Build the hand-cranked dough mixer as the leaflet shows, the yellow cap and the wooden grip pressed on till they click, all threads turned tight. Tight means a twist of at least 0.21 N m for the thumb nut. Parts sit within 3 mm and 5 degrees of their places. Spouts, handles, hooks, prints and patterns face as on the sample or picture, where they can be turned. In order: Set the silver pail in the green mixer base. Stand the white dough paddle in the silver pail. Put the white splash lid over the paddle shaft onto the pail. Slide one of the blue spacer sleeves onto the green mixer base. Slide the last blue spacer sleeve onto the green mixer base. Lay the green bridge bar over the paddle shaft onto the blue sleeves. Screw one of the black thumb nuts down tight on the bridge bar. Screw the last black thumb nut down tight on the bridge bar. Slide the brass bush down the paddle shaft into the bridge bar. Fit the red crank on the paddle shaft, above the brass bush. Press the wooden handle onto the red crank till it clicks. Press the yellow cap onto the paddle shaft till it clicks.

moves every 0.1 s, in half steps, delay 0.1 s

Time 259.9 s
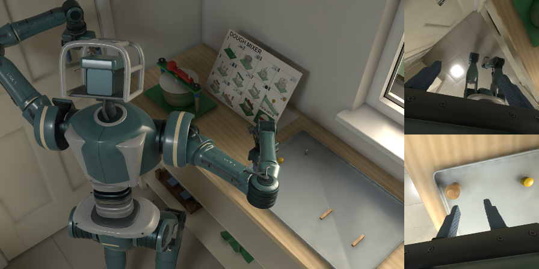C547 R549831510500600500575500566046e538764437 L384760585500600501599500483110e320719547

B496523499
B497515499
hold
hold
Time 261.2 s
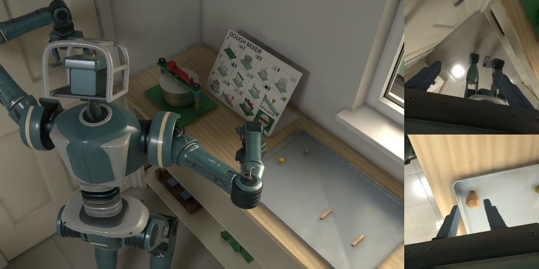C547 R539832510500600500575500566046e529764437 L374760585501600501599500483110e310719548

R502512502
R502510500
R500510500
R500512500
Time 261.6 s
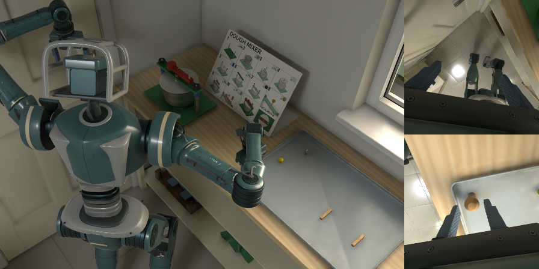C547 R539835510500600500575500566046e529763438 L374760585500600501598500483110e310719548

R500512500
R500512500
R500512500
R500510500
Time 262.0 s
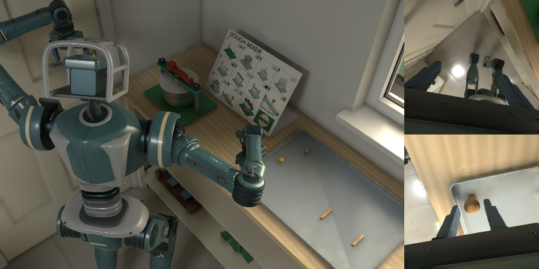C547 R539837510500600500575500566046e530763438 L374760585500600501598500483110e310719548

R500510500
R500512500
R500512500
R500510500
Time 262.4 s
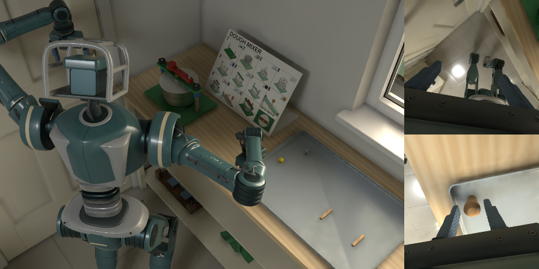C547 R539840510500600500575500566046e530763439 L374760585500600501598500483110e310719548

hold
hold
R500500500500500500460
R500500500500500500460
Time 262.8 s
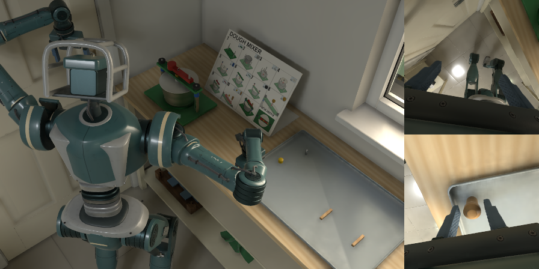C547 R539841510500600500575500566046e530763439 L374760585500600501599500483110e310719548

R500500500500500500460
R500500500500500500467
hold
hold
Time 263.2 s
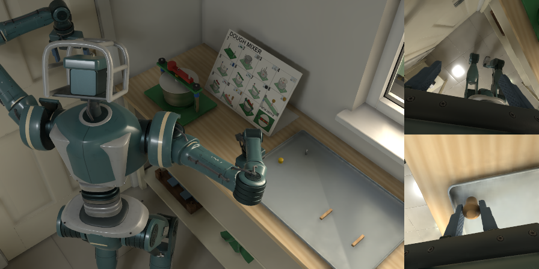C547 R539841510500600500575500566028e530763439 L374760585500600501598500483110e310719548

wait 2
R497480506e497508494
R492460515
R482448536
R470450556500500500500
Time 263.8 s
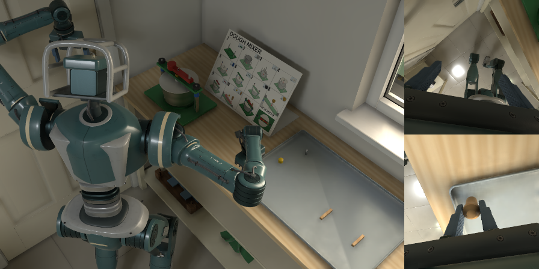C547 R538835513500600500575500566028e532764441 L374760585500600501598500483110e310719548

R460452573
R455452584
R452452588
R454454588
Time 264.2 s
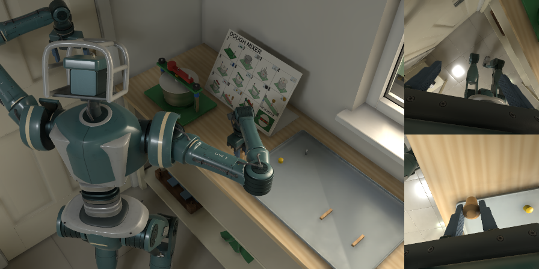C547 R531825526500600500575500566028e539765452 L374760585500600501599500483110e310719547

R454454588
R452454588
R452454588
R452454588
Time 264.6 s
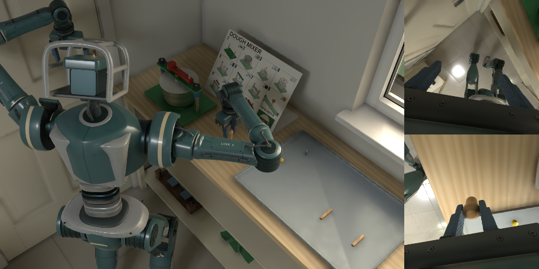C547 R519814547500600499575500566028e548766482 L374760585500600501598500483110e310719548

R454454586e501488611
R454454588e493482610
R452452588e484478609
R454454586
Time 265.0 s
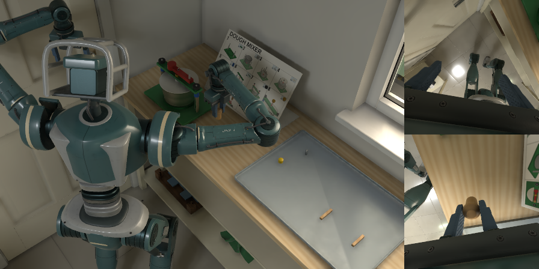C547 R509804566500600499575500566028e547763506 L374761585500600501599500483110e310719548

R454454586
R454454588
R452452588502500500500
R454454586e447468585
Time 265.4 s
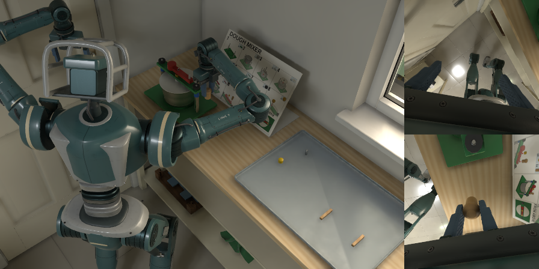C547 R498794585500600499575500566028e538758527 L374760585500600501599500483110e310719548

R454454586e442452573
R455456584e437452568
R460462575
R467472564
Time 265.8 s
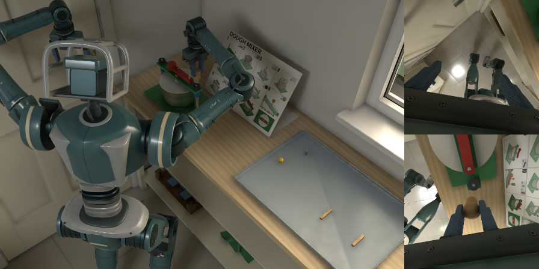C547 R488784602500600499575500566028e524749543 L374760585500600501598500483110e310719548

R477488547
R484500532
R492504517
hold
